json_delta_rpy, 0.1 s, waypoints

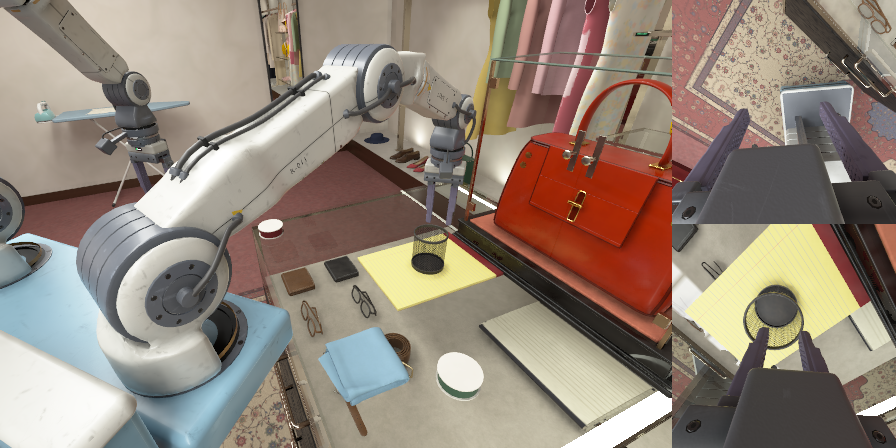R 835 -384 1070, 1 0 -100, 2 -100 0, 34. L 609 220 1133, 0 0 -100, 0 -100 0, 80. Camera 118 -447 1469, 78 36 -51, 39 -92 -4

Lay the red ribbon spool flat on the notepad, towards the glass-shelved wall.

{"right": {"position": {"x": -4.0, "y": 113.9, "z": 5.8}, "rotation": {"roll": -0.8, "pitch": -2.1, "yaw": 3.5}, "grip": 1.00}, "left": {"position": {"x": 0.0, "y": 0.2, "z": 0.0}}}
